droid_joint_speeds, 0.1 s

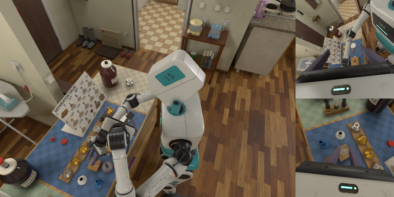R joints 68 -5 -72 68 -134 69 29, 580 164 96, 43 35 -83, 63 -77 0, 35. L joints 96 46 -34 106 -58 93 -32, 355 98 516, 15 -78 -61, -89 17 -43, 128. Torso joints 398. Camera 197 592 1269, 3 -63 -77, -100 -4 0

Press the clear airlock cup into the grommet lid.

[0.24, 0.12, 0.15, 0.34, 0.03, 0.47, 0.41, 0.80, 0.00, 0.00, 0.00, 0.00, 0.00, 0.00, 0.00, 0.00, 0.000]
